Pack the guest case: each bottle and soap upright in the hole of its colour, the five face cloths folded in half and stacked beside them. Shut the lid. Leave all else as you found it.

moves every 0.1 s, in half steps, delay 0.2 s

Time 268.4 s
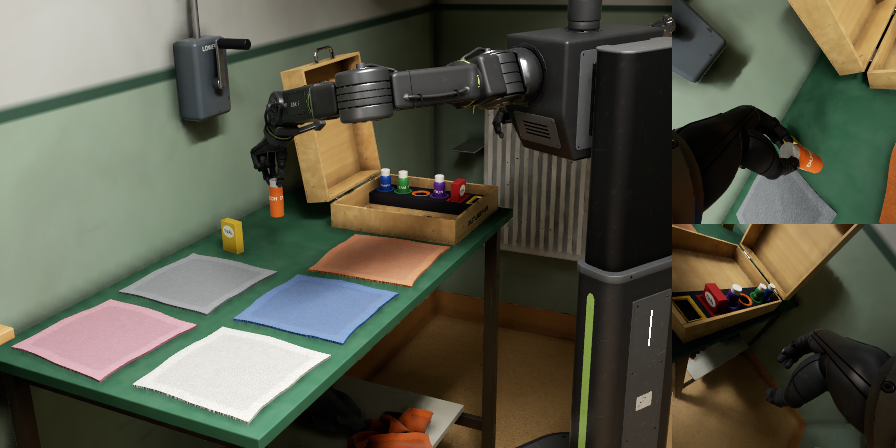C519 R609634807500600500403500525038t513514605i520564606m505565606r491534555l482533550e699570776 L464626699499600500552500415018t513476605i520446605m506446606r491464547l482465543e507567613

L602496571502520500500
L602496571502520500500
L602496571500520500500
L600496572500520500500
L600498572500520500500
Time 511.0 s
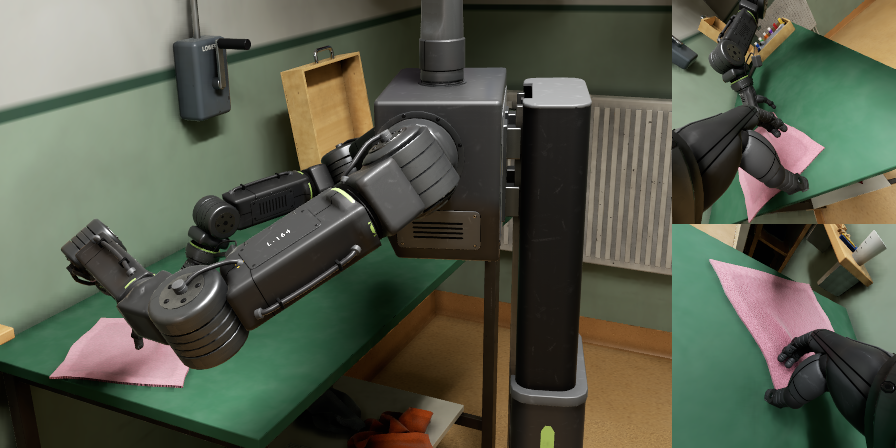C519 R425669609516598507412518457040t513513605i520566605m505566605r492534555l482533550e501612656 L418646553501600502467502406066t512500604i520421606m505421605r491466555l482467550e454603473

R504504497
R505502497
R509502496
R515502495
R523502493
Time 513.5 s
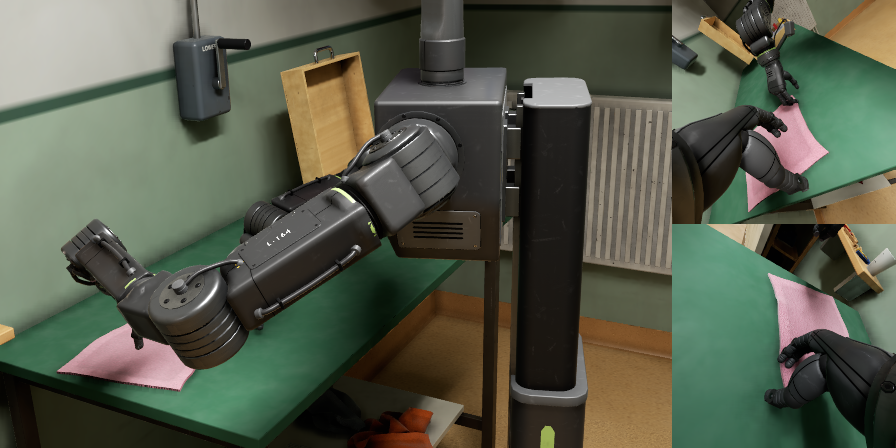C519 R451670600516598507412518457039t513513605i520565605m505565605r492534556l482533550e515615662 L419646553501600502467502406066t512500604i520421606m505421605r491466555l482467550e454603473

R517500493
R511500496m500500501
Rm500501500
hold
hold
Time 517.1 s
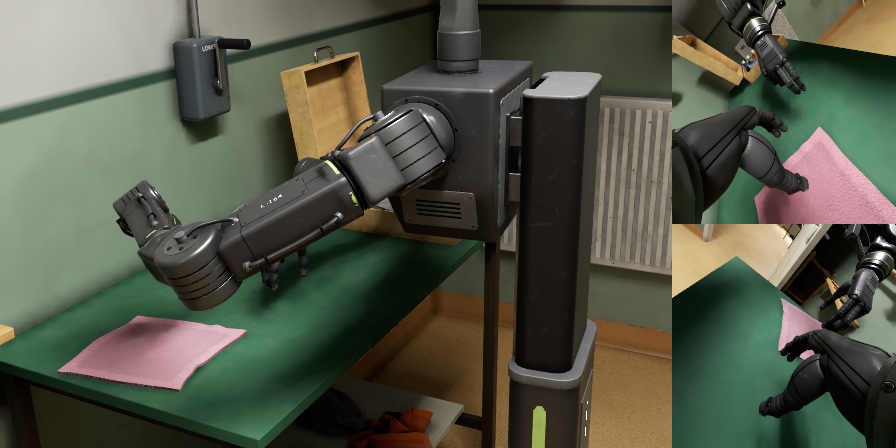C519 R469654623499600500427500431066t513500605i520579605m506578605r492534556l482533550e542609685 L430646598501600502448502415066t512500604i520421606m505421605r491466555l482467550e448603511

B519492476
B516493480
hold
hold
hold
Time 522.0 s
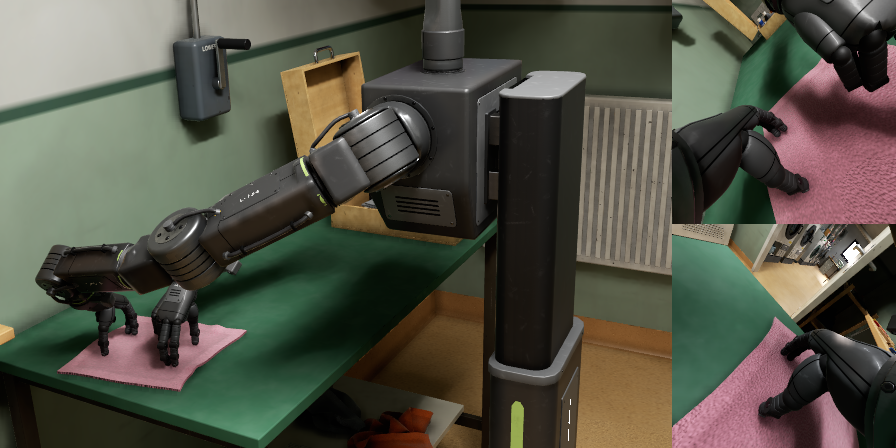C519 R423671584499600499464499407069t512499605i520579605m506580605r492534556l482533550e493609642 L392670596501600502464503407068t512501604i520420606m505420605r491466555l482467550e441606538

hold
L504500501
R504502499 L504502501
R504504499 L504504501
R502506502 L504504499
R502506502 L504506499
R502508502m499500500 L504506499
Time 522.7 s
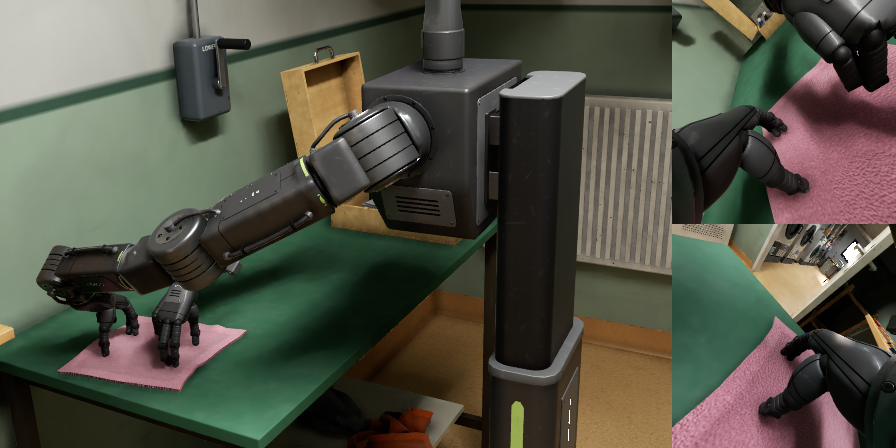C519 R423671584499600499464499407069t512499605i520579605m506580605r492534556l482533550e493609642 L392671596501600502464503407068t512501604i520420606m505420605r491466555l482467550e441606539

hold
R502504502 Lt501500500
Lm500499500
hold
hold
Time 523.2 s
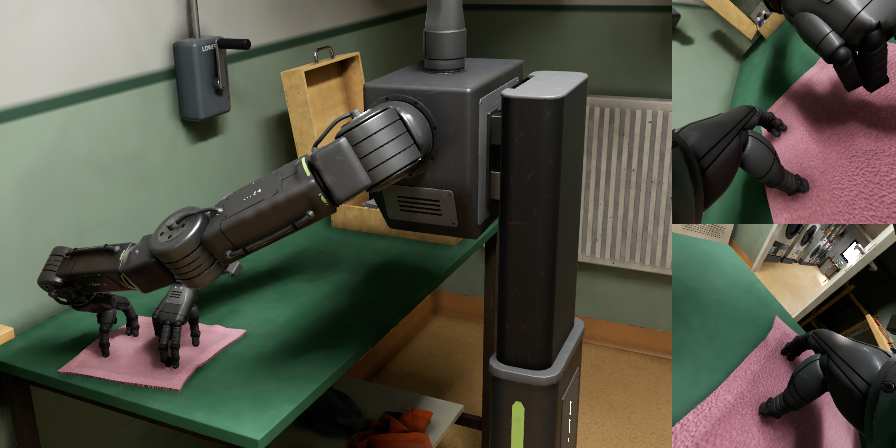C519 R423671584499600499464499407069t512499605i520580605m505580605r492534556l482533550e493609641 L392671596501600502464502407068t512501604i520420606m505420605r491466555l482467550e441606539

Rm500499500 Lt500497501m500501500
Rt501507501i500497500m500496500r500500499l501500499 Lt500491501i500503500m500504500r500500499l500500499
Rt501513501i500494501m500493500r500500497l501500498 Lt501486501i500506501m500507500r500500497l500500498
R502506502t501516501i500492501m500492500 Lt501482500i500507501m500508500
Rt501516501m500493500l501500498 L504504501l501500498
R502504500t501515500i499493500m500494500r500500498l500500498 Lt501483500i500505500m500505500r500500498l501500498
Rt501514500r500500498 Lt501484499i500506499m500505499r500500498
Rr500500498l500500498 Lt501484499i500506499m500506499r500500498l500500498
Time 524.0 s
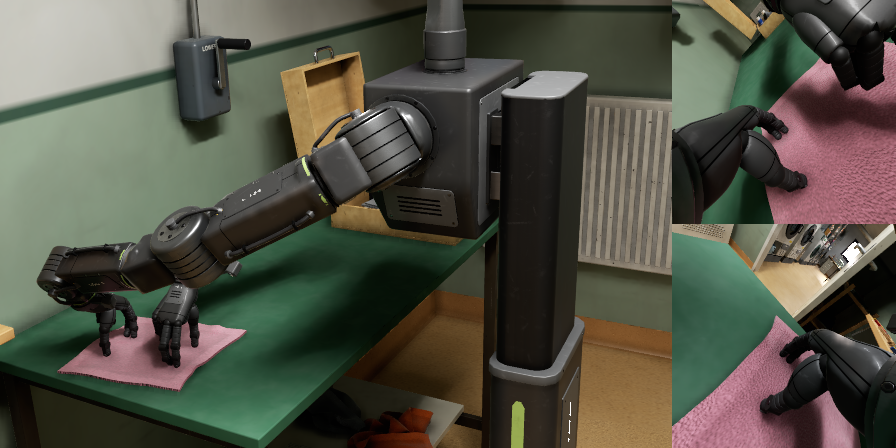C519 R423671584499600499464499407057t512504605i520574606m506573605r492534552l483533547e493609641 L392671596501600502464502407057t512495605i520426606m506427605r492466552l482467547e441606539

Rt501514499i500494500m500495499r500500498 L504504501t501483499i499506500r500500498l500500498
Rr500500498l500501498 Lt501483499i499506500m500506500r500500498
Rt501514498i500494499m500495499r500500498 Lt501482498i500506500m500506500r500499498l500500498
Rt501514498i500493499m500495499r500501498l500501498 Li500506499m500506499r500499498l500499498
Rt501514498i500491499m500493499 Lt501483497i500507499m500506499
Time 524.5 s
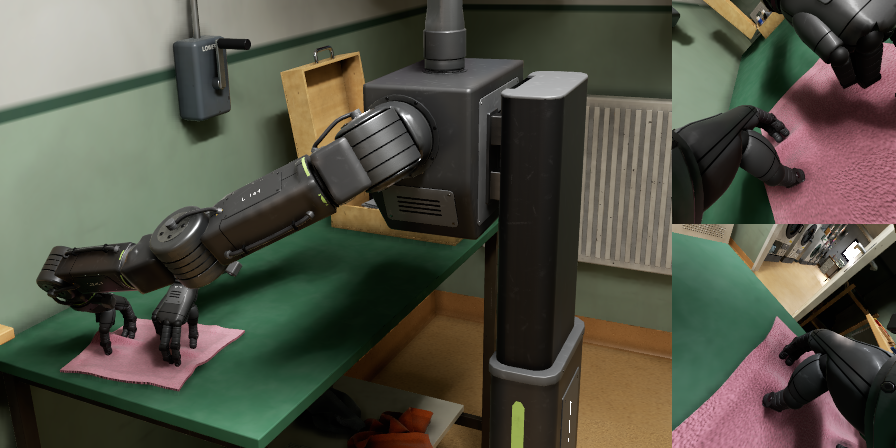C519 R423671584499600499464499407046t513511605i520570605m506568604r492533549l482534545e493609641 L391671596500600502464502407041t512488605i520432606m506435605r492466549l482467544e441606539

R504504499t501514498i500490500m499492500 Li500507499m500505499r500499499
R504504499t501514498i499491500m499493500r499501499l500501499 Lt501486498i500507500m500505500r500499499l500499499
Rt501514498i499491499m500494500 Lt501492499i500505500
Rt501512497i499490498m500494499 Lt501494499i500505499m500504500r500499499
Rt501507499i500491499r500501499 L504504499t500497500i500505499
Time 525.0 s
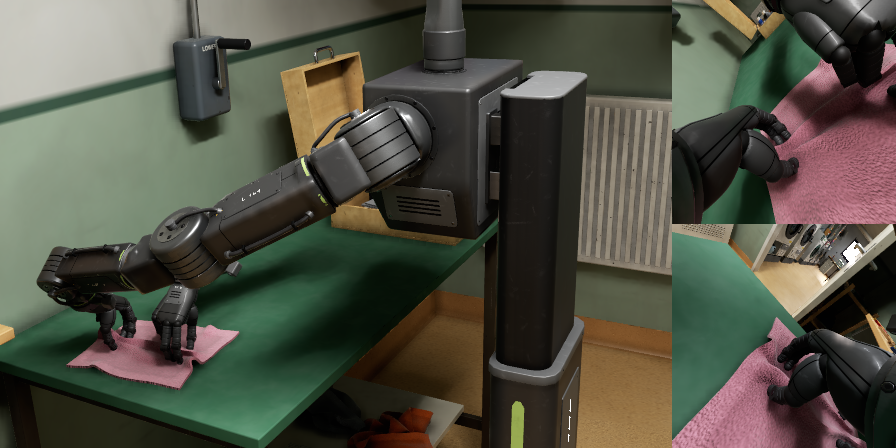C519 R423671584499600499464499407027t513522603i520564605m505559604r491535548l482535543e493609641 L392671596501600502464503407024t513475603i520438605m506440604r492465547l482465543e441606539

Rt500502500m500498500 Lt500499500i500503499m500502500r500499500l500500501
R505504503t500498501i500496500m500500501r500501500 Lt500501501r500500501
R505506503t499497501m500500501r500500501l500500501 Lt500502501i500501501m500501501r500501503l501501502
Rt499496501r500500502l500499502 Lt500503501m500500501r500501503l501501503
Rr500499503l501499503 L504506499r500501503l501501503
Rt499495501m500501501r500499503 Li500501500m500501500r500501503l500501503
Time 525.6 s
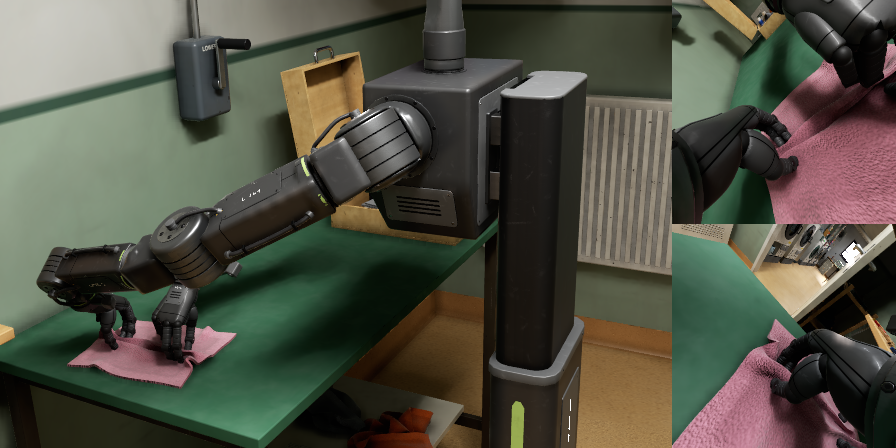C519 R423672584499600498464498407018t513527603i519560605m505556604r491536548l482535544e493610641 L392671596501600503464503407021t513475603i520440605m506442605r492465549l482466545e441606540

Ri500497500r500499502l501499502 Ll500500501
Rt499494502i500498500m500502501r500499502l500499502 L504504499t500504501m500499500l500500501
Rr500499505l500499504 Li500502500m500500501r500500504l500501502
Rt499494502i501497500m500503501 Lt499505501
Rt500497501i501499500m500501501 L504506499t500503501i500501500m500499500l500501503
Rt500503500i500496500m500498500r500501500 Lt500497499i500504499m500502499r499500500l500500501
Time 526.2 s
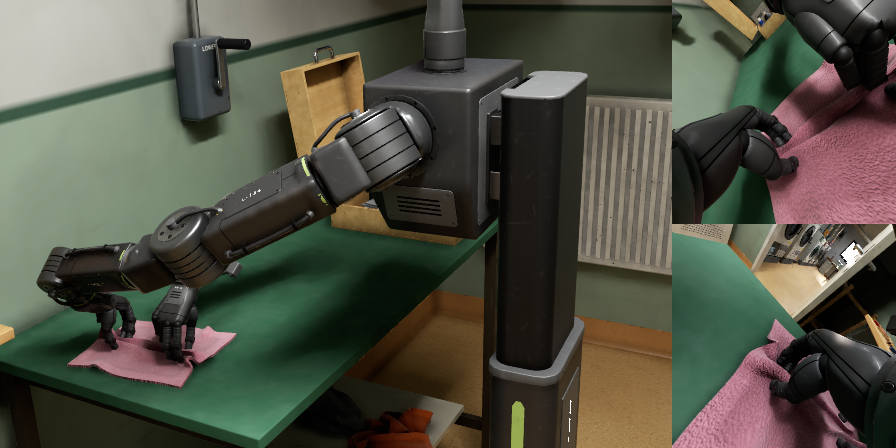C519 R423671584499600498464498407020t513525604i519560605m505556605r492534555l482533549e493610641 L392671597501600503464503407021t513475604i520441605m506442605r492466555l482467549e441606540

Rt500508498i500493499m500495499r500500498l500500498 Lt500491498i499506498m499505498r500500497l501499498
Rt501511497i499492498m500494498l501500498 Lt501487497i499508498m499507498
R504506501t501512496i499491498m500493498r500500498 L504504499
Rt501510497i499490498r500500498l501501498 Lr500500498l500500498
Rm500497499r500500498 Lt501490497i500505499m500504499r500500498
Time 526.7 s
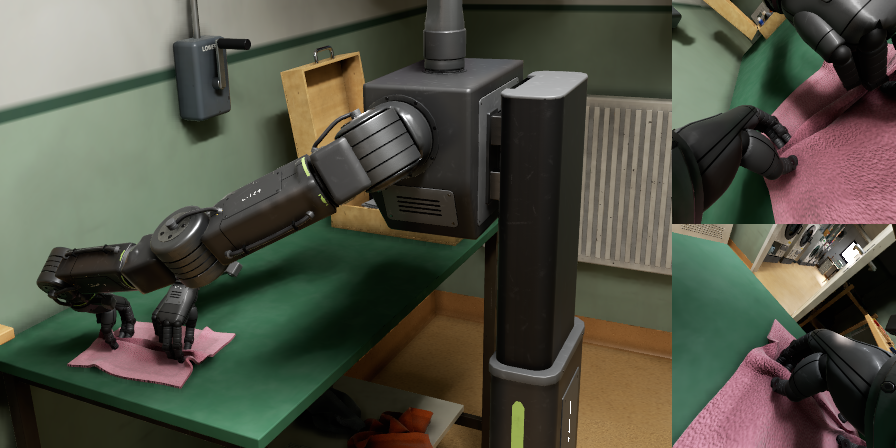C519 R423671584499600498464498407009t513533602i519559605m505551603r492534553l483533548e493610641 L391672596501600503464503407014t513472603i519445604m505446604r492466553l483467547e441606540

Rm500497499r500500498l500500498 Lt501490497r500500498l500500498
Rt501505499i500491498r500500498l500500498 Lm500505499r500500498
R505506505t501505498m500496499r500500498 L506506501t501489497i499505499r500500498l500499498
Ri500490498r500500498l500500498 Lr500500498
Rt501505498r500500498 L504504501i499505499r500500498l500499498
Ri499491498m500495499r500501498l500501498 L504504501t501488496m500505498r500499498
Rt501506498 Ll500499499
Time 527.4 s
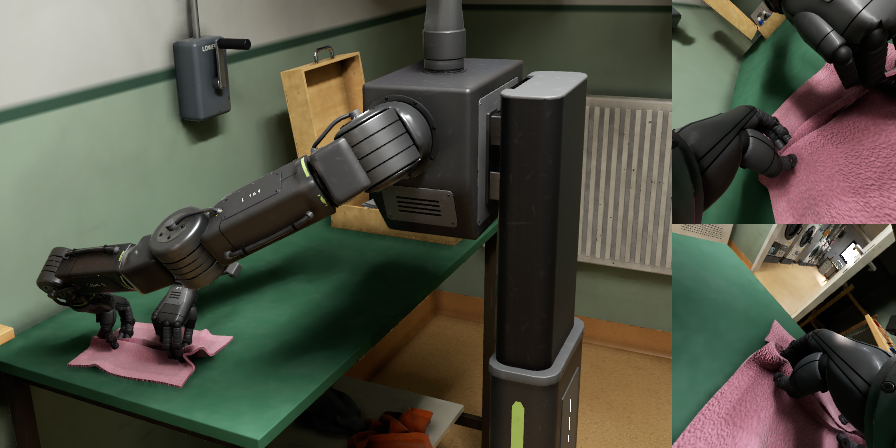C519 R423671583499600498464498407005t513536602i520556605m505550604r492534550l482533545e493610641 L392672596501600502464503407013t513472604i519446604m505447604r492466549l482466544e441606540

Ri499491498 Li500506498
R505508505r500501499l500501499 Lr499499499
Li499506499
R505506505 Li499505499
Rt501507498m499495498r499501499 Lr500499500
hold
Ri499491497
Ri499490497
Rt501507497m500494498
hold
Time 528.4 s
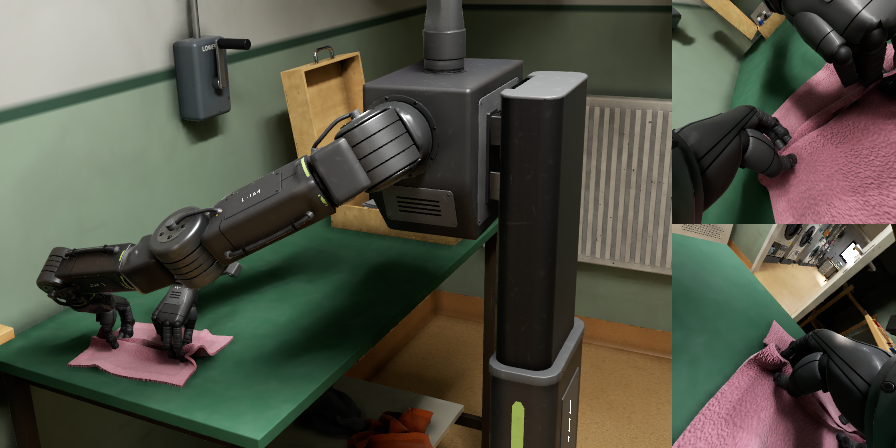C519 R423671584499600498464498407004t513536602i520555605m505549604r491536547l482535542e493610641 L392671596501600502464503407012t513471603i520447605m505447604r492464547l482465543e441606540

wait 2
R505504503 L504502501
R505502503 L504500501
R505500505 L504498501
R505498505 L504496501m500505499
R505496503 L504494501
R504492501 L504492501i499505499
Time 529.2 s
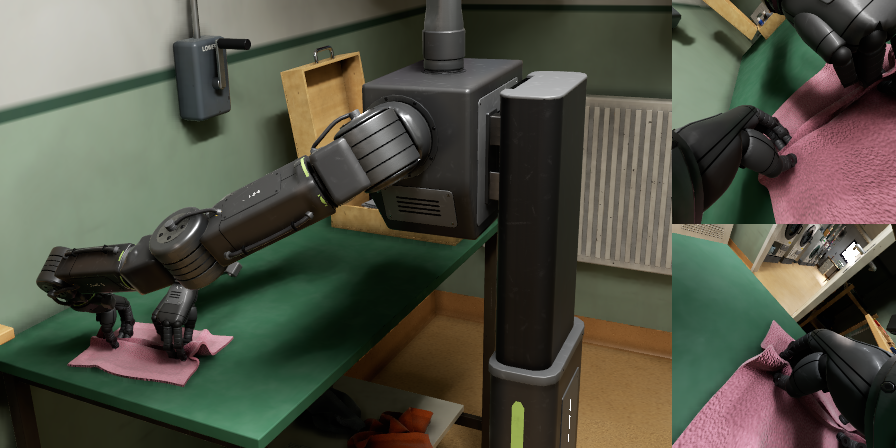C519 R423671584499600499464498407003t513535602i520552605m505549605r491536547l482535542e493610641 L392671596501600502464503407011t513471603i520447605m505447604r492464547l482465543e441606539

R504486501 L504486501t501488496m500505498
R504478501t501508497 L506478499
R502468502e492480512 L506468499i500505498m499505498
R502458500e487470517 L504460501
R502450500e488466521 L504452499
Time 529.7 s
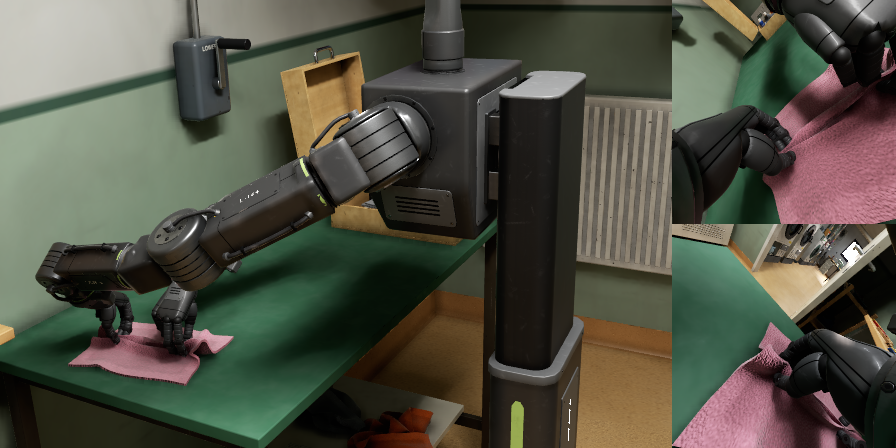C519 R423668584499600499464499407003t513535602i520551604m505549605r491536547l482535542e493608643 L392668596501600502464502407006t513467603i519449605m505449604r492464547l482465543e440606536

R504444499 L504444501
R504438501 L504440499
R506436501 L504438501
R509436502 L506438501e492474479
R517440503 L513440502e489468476
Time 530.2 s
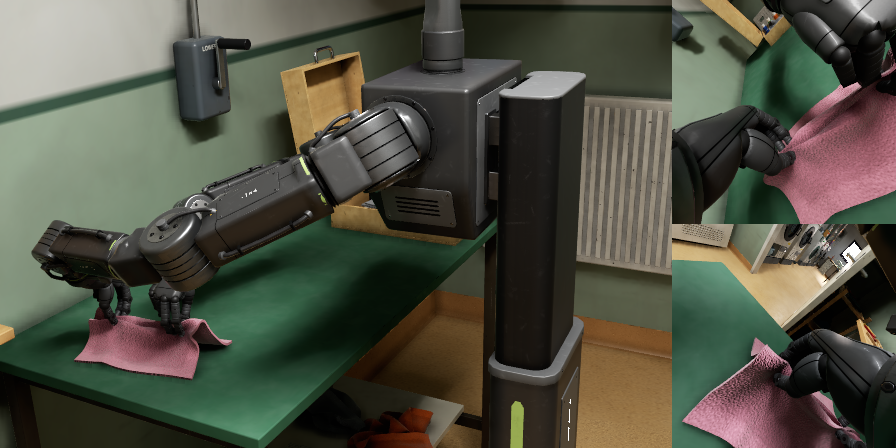C519 R423657584499600499464499407002t513535602i520551604m505549605r491536547l482535542e491602648 L392658596501600502464502407006t513467603i520449604m505449604r492464547l482465543e439603531

R528446507500498498500 L525446503500498500500t501491497
R540454508 L536452505
R551466512500496498500 L548464507500496498500
R558476515500496500500 L555472507500496498500i499505499
R562482514500494500500 L559480509498496500500
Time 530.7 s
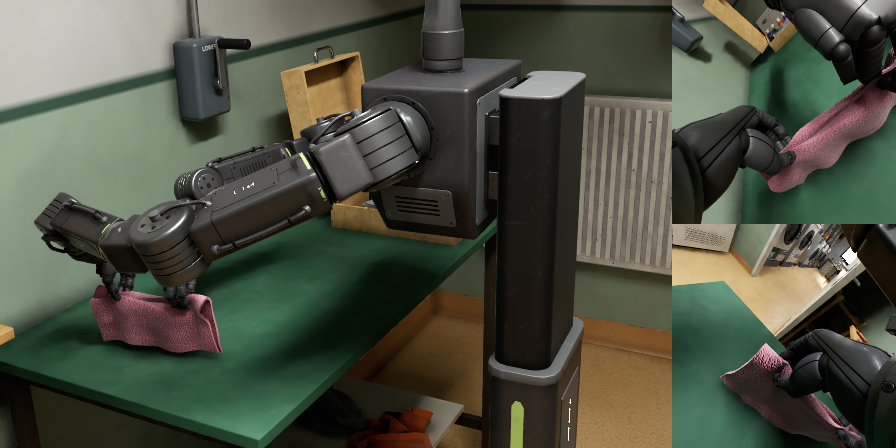C519 R429647585500600499465499406002t513535602i520551604m505549605r491536547l482535542e492597656 L396647597501600502465502406005t513467603i520449604m505449604r492464547l482465543e438598523

R562486514e521492545 L561484510498496500500
R562486514502496498500 L561486510500496500500t501490497m500505499
R562486514502496498500 L561486510500494500500
R564486514502494498500e525506536 L561486510
R562488514 L561486510498496500500t501489496i499506499m500506498
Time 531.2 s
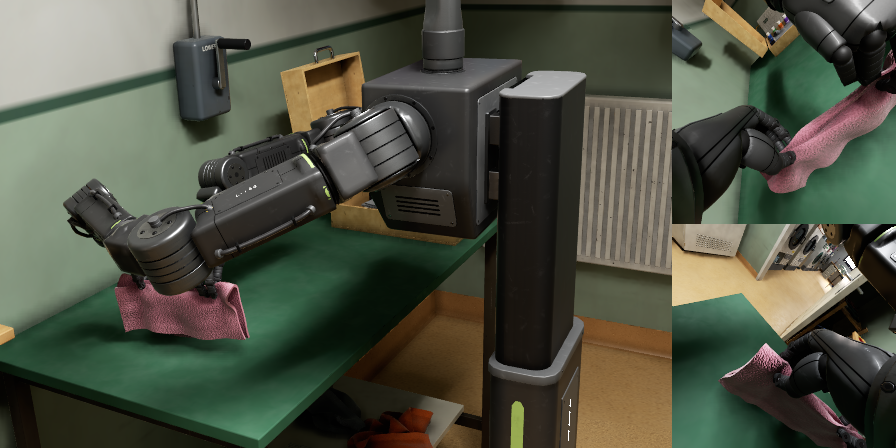C519 R441644588500600500468500405002t513535602i520551604m505549605r491536547l482535542e496596665 L408643599500600501468501405005t513467603i520449605m505449605r492464547l482465543e439598516

R558488515500496498500 L557488509498496500500
R551490512500496498500 L551490508i499507498e502494487
R543490510 L540492508500496498500t501488496m500506498
R534492507502496498500 L534492505
R524494505 L523494504m500507497
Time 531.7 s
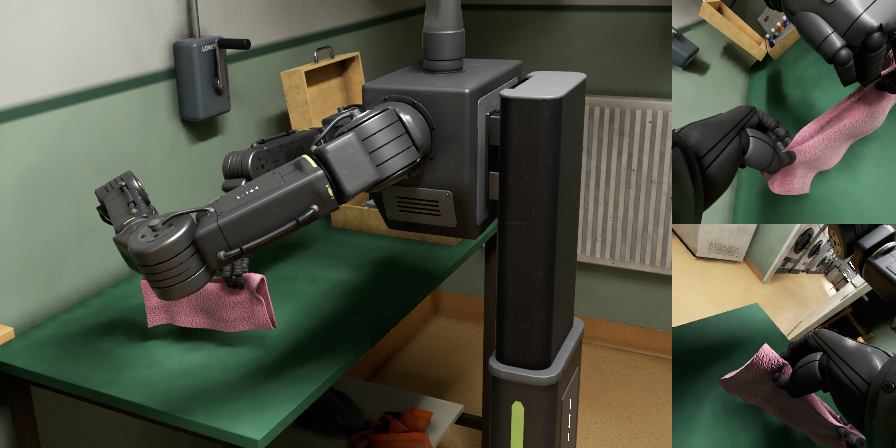C519 R452641591500600500470500404002t513535602i520551604m505549605r491536547l482535542e502597672 L419641600500600500470500404005t513468604i520450605m505450605r492464547l482465543e440598511

R517496505 L517496503i499507498
Lt501487495
hold
hold
hold
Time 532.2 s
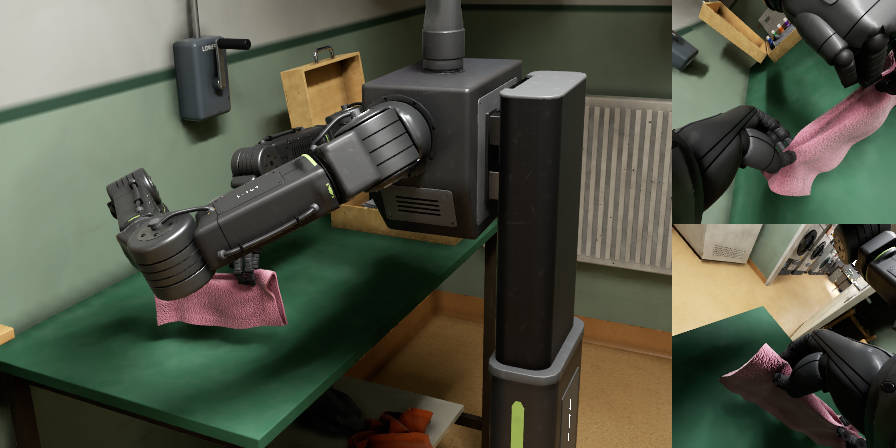C519 R455641592501600501472501404002t513535602i520551604m505549605r491536547l482535542e503596674 L422641601501600500471500404004t513467604i520451605m506450605r492464547l482465543e440598511

hold
hold
R502500500 L500498502
R502500500500500502500
hold
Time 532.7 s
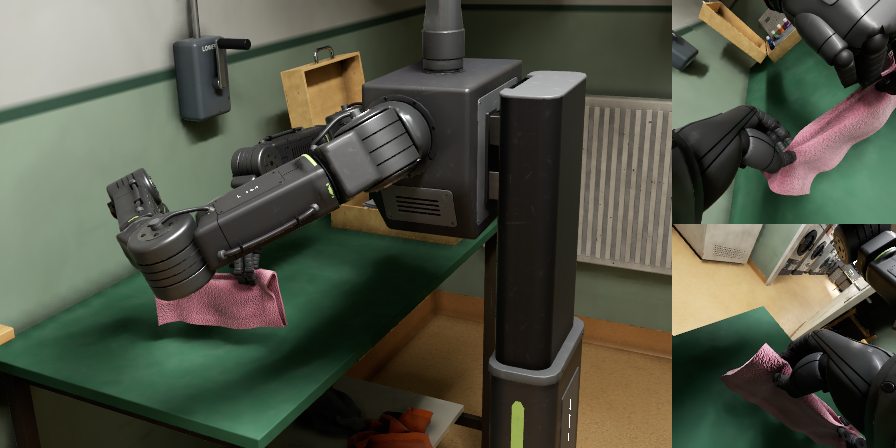C519 R455641592502600501472501404002t513535602i520551604m505549605r491536547l482535542e503596674 L422641601501600500471500404004t513467604i520451605m506450605r492464547l482465543e440598511

hold
hold
hold
hold
L502500500
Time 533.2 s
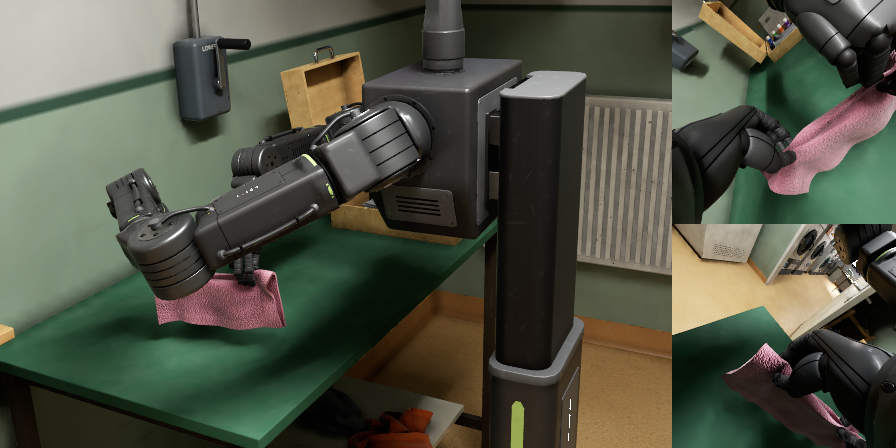C519 R455641592501600501472501404002t513535602i520551604m505549605r491536547l482535542e503596674 L422641601501600500471500404004t513467604i520451605m506450605r492464547l482465543e440598511

hold
hold
hold
hold
hold
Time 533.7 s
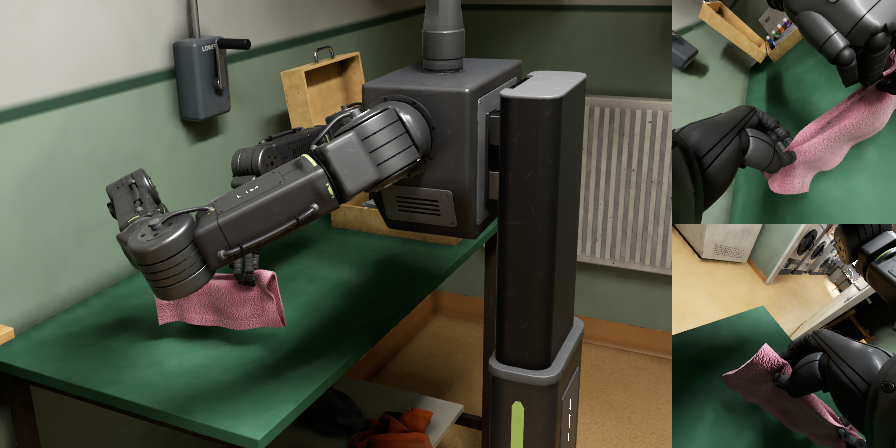C519 R455641592501600501472501404002t513535602i520551604m505549605r491536547l482535542e503596674 L422641601501600500471500404004t513467604i520451605m506450605r492464547l482465543e440598511

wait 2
B500498499
B500491498
B499482495
R507498505498500500500 B498473492
B498465490
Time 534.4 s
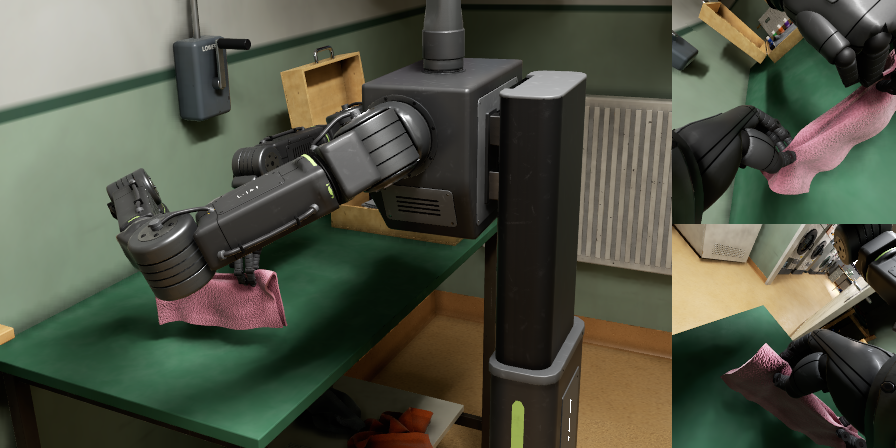C519 R455641593501600501471502404002t513535602i520551604m505549605r491536547l482535542e505596677 L422641603501600501471501404004t513467604i520451605m506450605r492464547l482465543e442598515

B497457488
B497451486
B496445484
B496440483
B495436482
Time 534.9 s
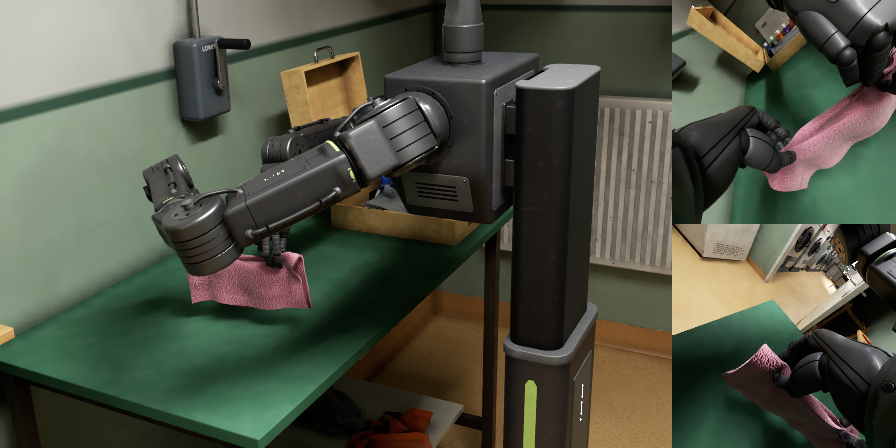C519 R471641620501600500466501406002t513535602i520551604m505549605r491536547l482535542e524597700 L438641632501600500466501406004t514467604i520450605m506450605r492464547l482465543e452598541

Lm499507497 B495433481
B495431480
B495431480
L502498500 B495431481
B496433481
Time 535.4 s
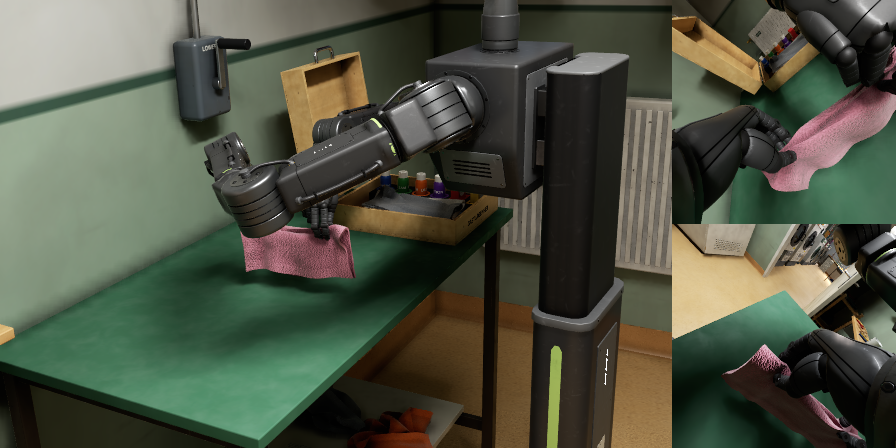C519 R492641653501600500460501408002t513535602i520551604m505549605r491536547l482535542e553597732 L460641667501600500460500408004t514467604i520450605m505450605r492464547l482465543e470598579

B496436482
B496440483
B496445484
B497451486
B497458488
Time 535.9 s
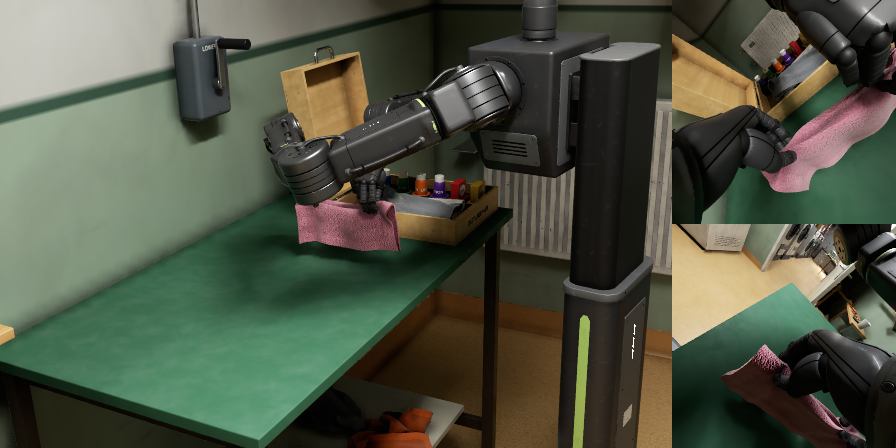C519 R519641689501600500453500411002t513535602i520551604m505549605r491536547l482535542e582597760 L488641705501600500453500412004t514467604i520450605m505451605r492464547l482465543e489598613

B498465490
R499500496 B498474492
B499482495
B499491498
hold
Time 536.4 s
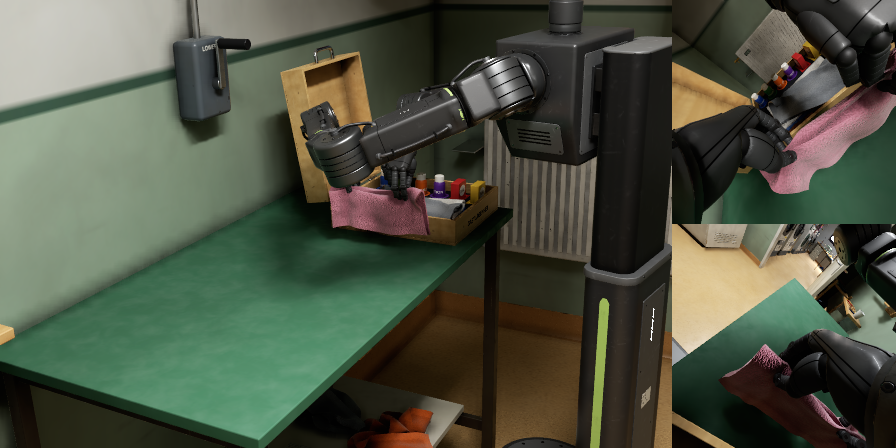C519 R532641705501600500451500413002t513535602i520551604m505549605r491536547l482535542e597597774 L502641722501600500450500413004t514467604i520450605m505451605r492464547l482465543e499598630

hold
hold
hold
hold
hold
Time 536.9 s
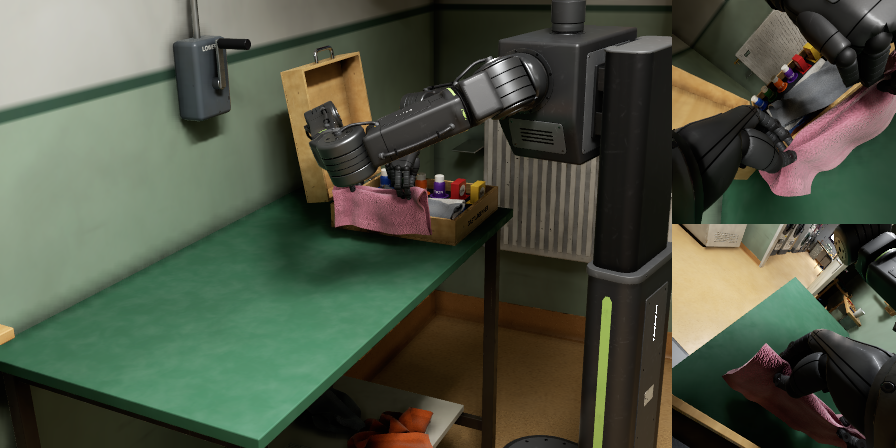C519 R532641705501600500450501413002t513535602i520551604m505549605r491536547l482535542e598597774 L502641722501600500450501413004t514467604i520450605m505451605r492464547l482465543e500598630

R505500503 L505500503
R507502507 L507502507498500502500
R511506516498500500500 L511504516496500503500
R518508527496500503500 L518508527493500505500
R524512538 L526512538491498506500
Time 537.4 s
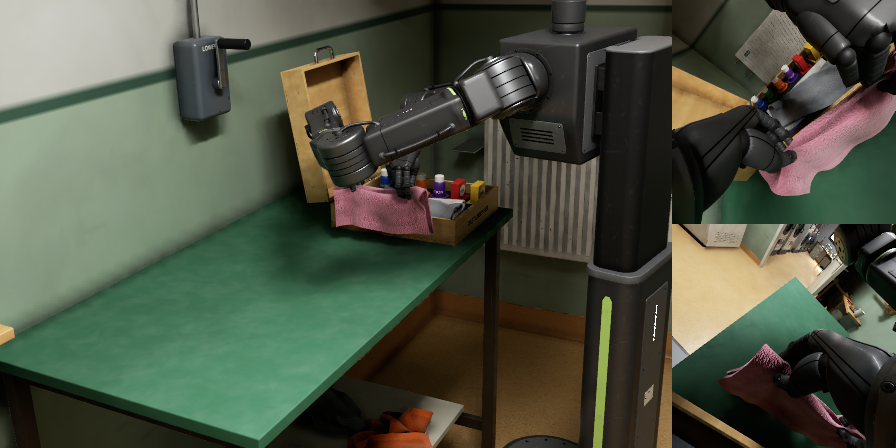C519 R533641706501600500450501413002t513535602i520551604m505549605r491536547l482535542e599597775 L503641723500600499450499413004t514467604i520450605m505451605r492464547l482465543e500598631

R530516547495500503500 L532516547489498506500
R533518551495500503500 L535518552489498508500
R533520555495500503500 L536518556487500509500
R533518555495500505500 L536518556487500509500
R534514556 L534516556487500509500
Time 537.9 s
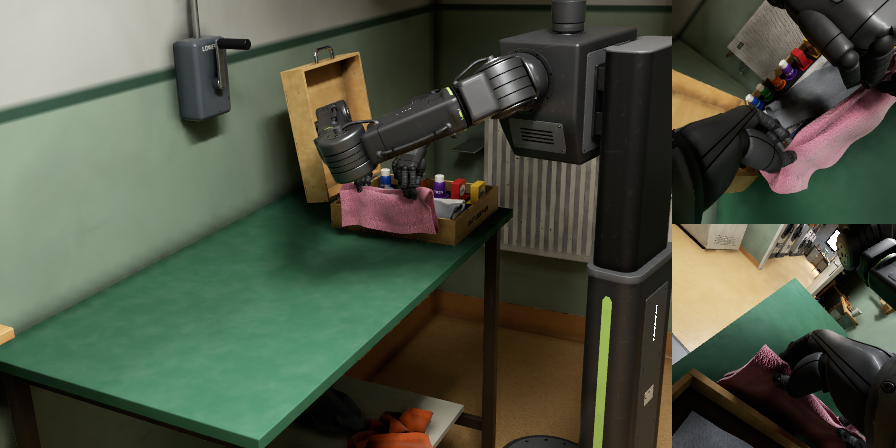C519 R538645716499600497450496413002t513535602i520551604m505549605r491536547l482535542e609599780 L508645732496600492451491413004t514468604i520451605m505451605r492464547l482465543e500599643

R536512556495498503500 L534510556489500508500
R536508556 L536506556489500508500
R534502556496500503500 L536500558491500508500
R533496555496500503500 L534496556491500506500
R530492547 L530492549493500505500
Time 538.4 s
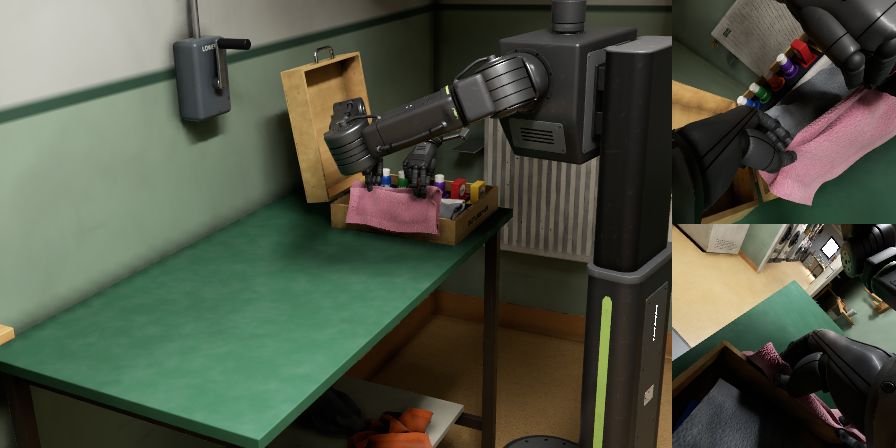C519 R544647726496600493451492413002t513535602i520551604m505549605r491536547l482535542e622600784 L514647743491598484452481414004t514468604i520451605m505451605r492464547l482465543e504599659

R524490538e531484512 L526490540
R518492527 L520490527496500503500
R511494516 L514492518
hold
hold
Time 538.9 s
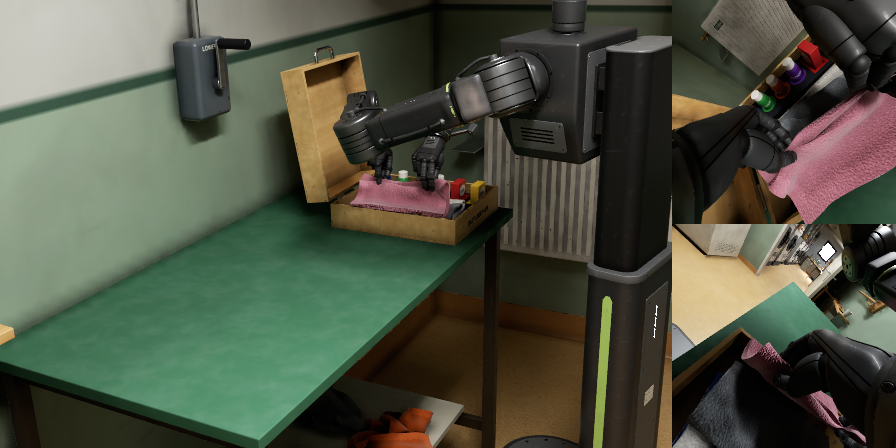C519 R549646735495600492451491413002t513535602i520551604m505549605r491536547l482535542e629597787 L519646752488597479452476415004t514468604i520451605m505451605r492464547l482465543e508597669

R502498500
hold
hold
hold
hold
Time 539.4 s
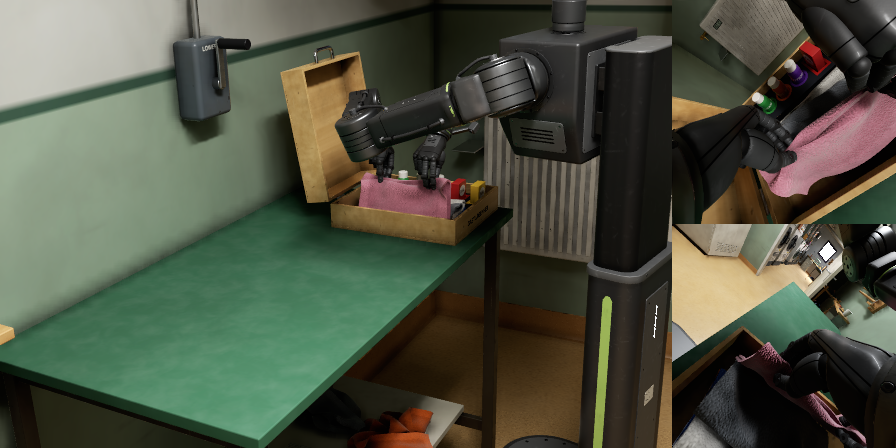C519 R549646736495600492451491413002t513535602i520551604m505549605r491536547l482535542e629597787 L520646753488597479452476416004t514468604i520451605m505451605r492464547l482465543e508597669

hold
R499500496 L499500496
L499500494
hold
R501498496
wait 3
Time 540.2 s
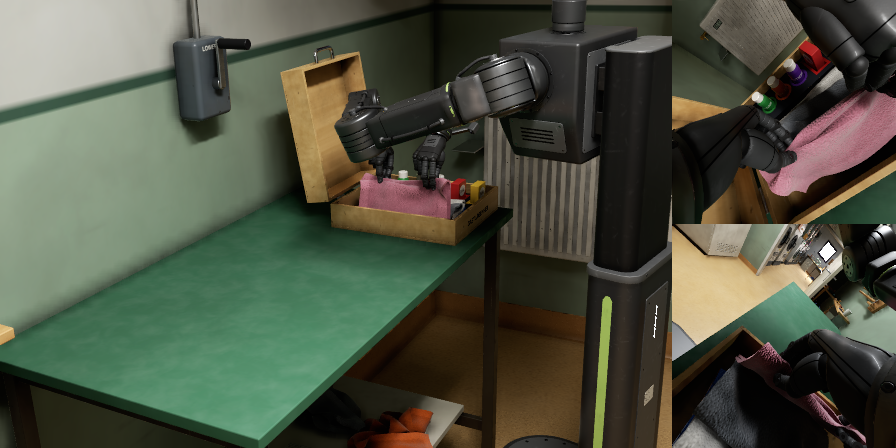C519 R549646736495600492451491413002t513535602i520551604m505549605r491536547l482535542e629597787 L520646752488597479452476416004t514468604i520451605m505451605r492464547l482465543e508597669

R502500500 L502498500
R502502502 L503500504
R505504507 L505504507498500502500
R508506511 L508506511
R511510516 L511510516
R515512522 L515512522496500503500e516496531
R517516525 L517516523e517492535
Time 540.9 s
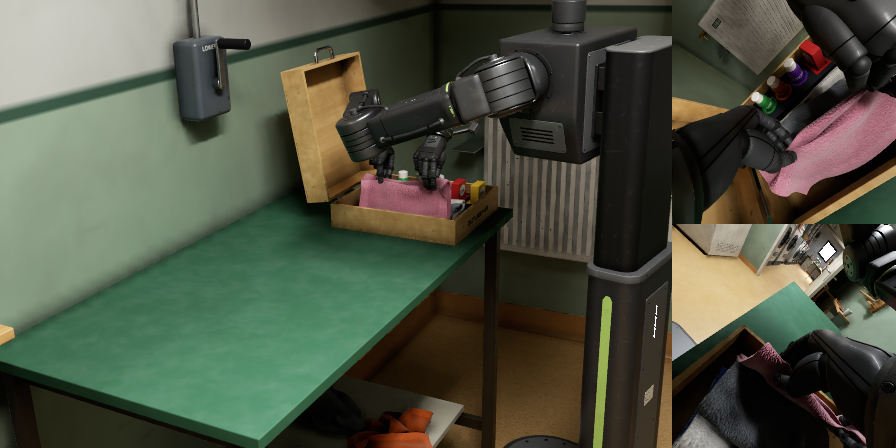C519 R550647737495600492451491413002t513535602i520551604m505549605r491536547l482535542e631597787 L520647754487597478453475416004t514468604i520451605m505451605r492464547l482465543e509597671

R517516525 L517516525496500503500e520490537
R517518525502500500500 L517516525e519488535
R515518524 L517516525498500502500e522490536
R515518524 L515518524498500502500e523494534
R515520522504500497500 L515518524
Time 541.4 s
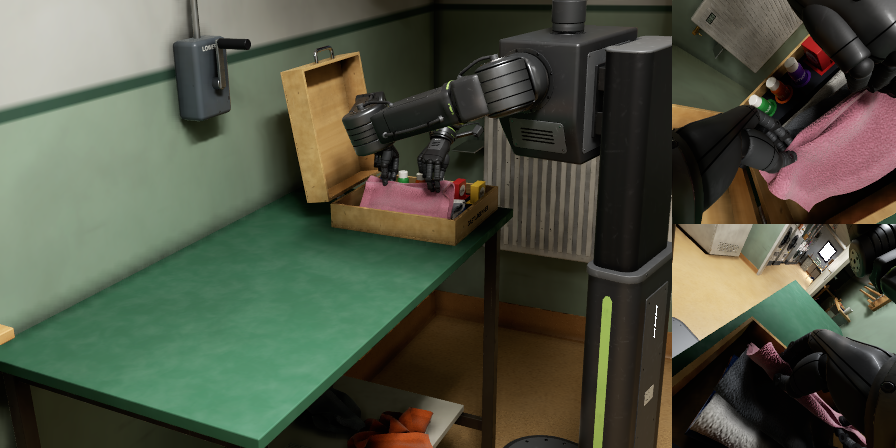C519 R553651743495600492451491413002t513535602i520551604m505549605r491536547l482535542e635598787 L524651760486596476453472416004t514468604i520451605m505451605r492464547l482465543e513596678

R515520522 L515520524498500500500
R515520522505500497500 L515520522498500500500
R514516520505500497500 L514516520498500502500
R511514516505500497500 L511512516498500502500
R508508511 L508508511
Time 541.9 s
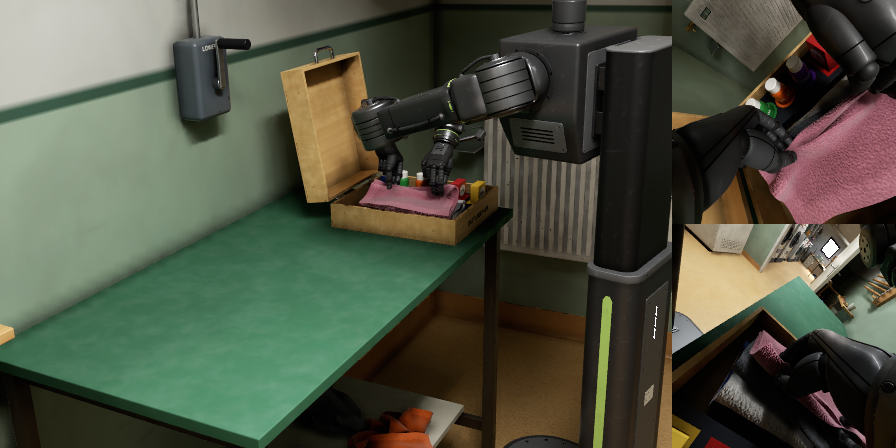C519 R556655748497600495451494413002t513535602i520551604m505549605r491536547l482535542e637598787 L526655765485595474453470417004t514468604i520451605m505451605r492464547l482465543e518596685

R505506505 L505506505
R502502502502500500500
hold
hold
hold
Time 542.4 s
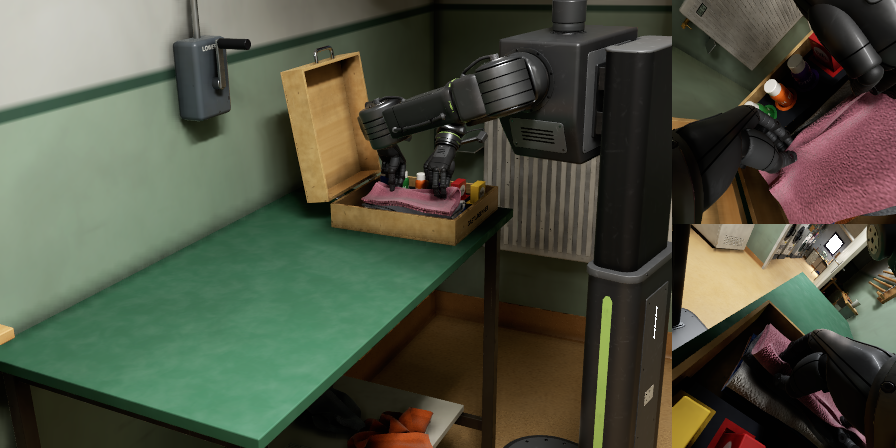C519 R557656750498600496451496413002t513535602i520551604m505549605r491536547l482535542e638598787 L528656767485595473453469417004t514468604i520451605m505451605r492464547l482465543e520596687

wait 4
R502498498502500500500t501505498i499496499m500496498r500500501l500500501 L500498498t500490496i499505498m500504498r500501501l500500501
R502498500504500497500t500498500i499499500m500500499r500499505l501499504 L502498500502500500500t499497499i500501500m500501500r500501504l501503503
R502498502505500497500t500491502i500502501m500504501l501498506 L502496500505500497500t499504500i500498500m500497500r500501505l501502506
R502496502507500496500t500489502i500504501m500506501r500498507l500499504 L502496500507500496500t499507500i500494500m500494500r500501504l500501503
R505496503509500496500t500490502m500506501 L502496500509500494500t499505500i500497500m500497500l500500502
R505494503509500494500t500492501i500505500m500506500l500500501 L502494500509500494500t499509500i500493500m500493501r500500502l500501502
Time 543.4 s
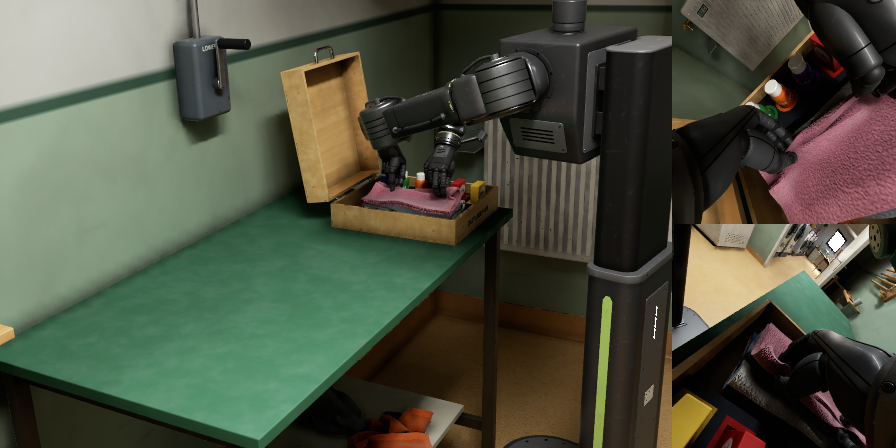C519 R558656751499600499451498413009t513530603i520552605m505551605r491535551l482534547e638598787 L528656767485596475453471417009t513471604i520450605m505450605r492465551l482467547e520597686

R505496505511500494500t500498500i500502500m500502500l500500501 L504494499511500494500t500503500i500497500m500497500r500500502
R503496504509500494500t500497500i500504500m500504500 L502494500509500494500t500505500i500495500m500495500l500500501
R502496502507500496500t500499500i500502500m500501500l500500501 L502496500507500496500t500502500i500498500m500498500r500500501l500500501
R502496500505500497500t500497500i500503500m500503500 L502496500505500497500t500503500i500497500m500497500r500500501
hold
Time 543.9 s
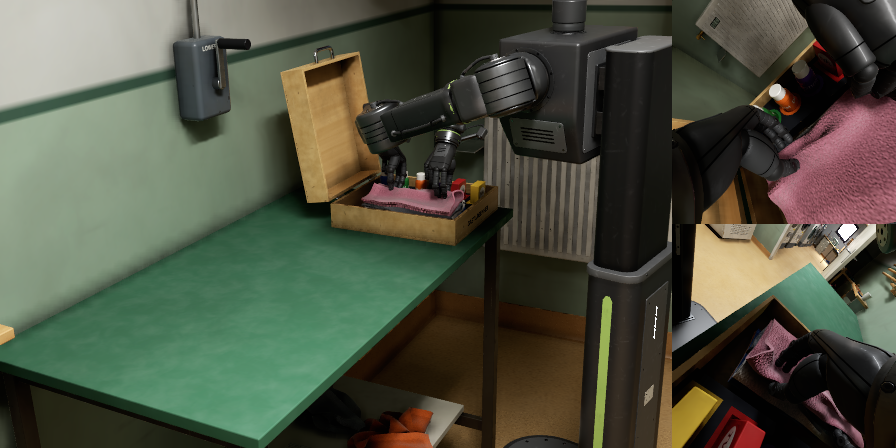C519 R559656752503600505451506413024t513521605i520557605m505558605r491533555l481534548e637596788 L528655768489598481452478415023t513479604i520443605m505443605r492466554l482468549e518598684

R502498500 L502498498r500501501
R502498500502500500500 L502498498502500500500
hold
hold
hold
R499496496 L499496496502500500500
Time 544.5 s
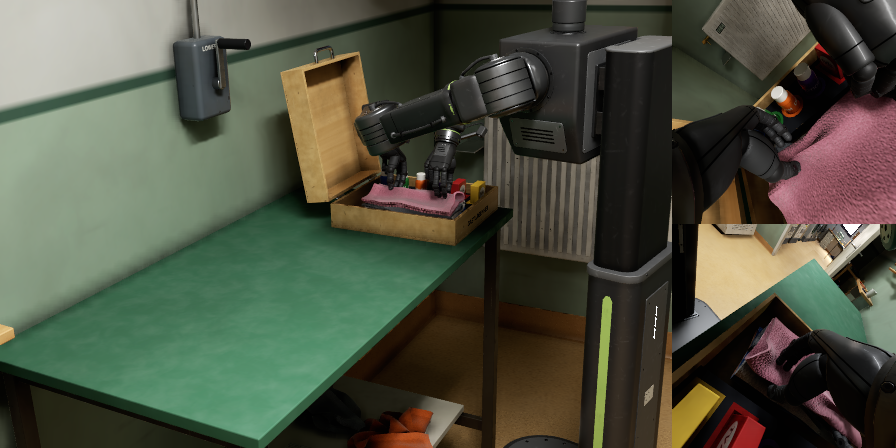C519 R559655753504600507451508413029t513519605i520560605m505560605r491533555l481534549e637596788 L529655769490598483452481414028t512481604i520440605m505441605r492466556l482468550e518598683

R500492498498500500500 L499492496504500497500
R502486498 L500484498505500497500
R502480500496500503500 L499476496509500494500
R503472493495500503500 L498468490511500494500
R506466489495500503500 L492464481511500494500
R506464480495500503500 L488464472509500496500
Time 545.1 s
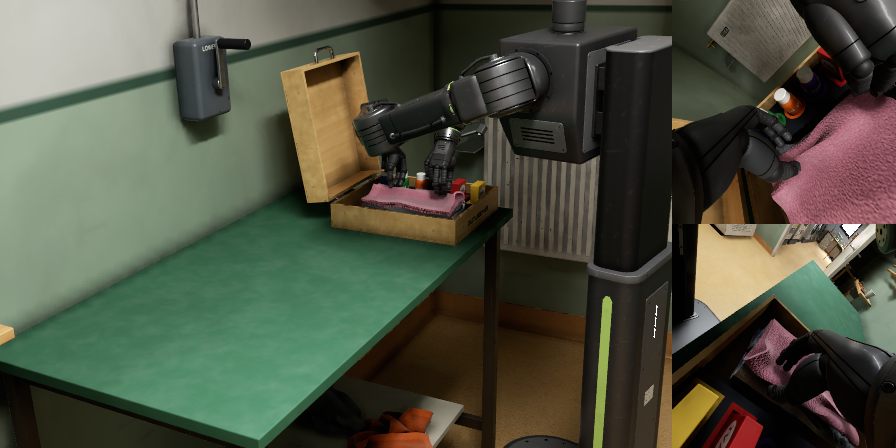C519 R559653753503600506451507413029t513519605i520560605m505560605r491533555l481534549e638595788 L528653769493599487452485414028t512481604i520440605m505441605r492466556l482468550e516598681

R505464476495500503500 L485464468507500496500
R505464475495500503500 L483466467505500497500
R507466474 L483468467505500497500
R505470476496500501500 L484470471505500497500
R504474481496500501500 L487476474
